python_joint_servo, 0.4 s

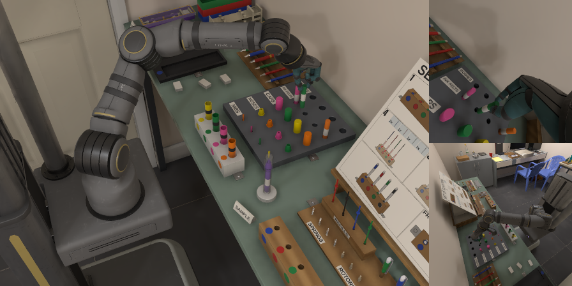R joints 128 -56 90 83 78 64 -38, 600 19 103, 0 0 -100, 100 1 0, 3, tips 13 27 105, 13 49 106, 6 37 59. Torso joints 400. Base. Camera 57 -767 872, 24 65 -72, 92 -38 -4
arm.servo_j([2.236, -0.971, 1.563, 1.454, 1.356, 1.113, -0.664])
arm.gripper.move(0.003)
arm.move_thumb(0.013, 0.027, 0.105)
arm.move_index(0.013, 0.049, 0.106)
arm.move_middle(0.006, 0.037, 0.059)
torso.move(0.400)
base.move(0.000, 0.000, 0.000)

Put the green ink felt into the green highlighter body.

arm.servo_j([1.857, -0.894, 1.244, 1.783, 1.254, 1.185, -0.730])
arm.gripper.move(0.000)
arm.move_thumb(0.013, 0.032, 0.104)
arm.move_index(0.014, 0.044, 0.104)
arm.move_middle(0.005, 0.037, 0.058)
